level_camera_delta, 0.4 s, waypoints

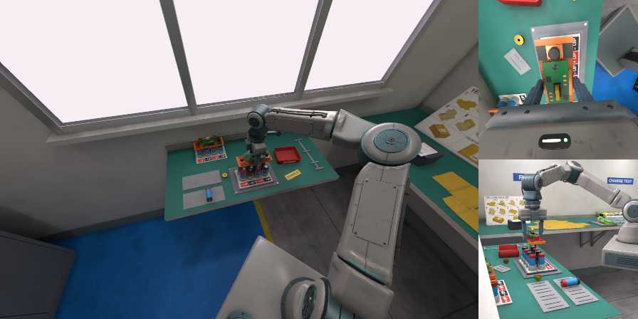R 69 558 480, -1 100 0, 25 0 -97, 58. Base. Head 32 50. Camera 693, 0 76 65, 100 0 0

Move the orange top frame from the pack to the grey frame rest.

R523487507500509500494 B500500500
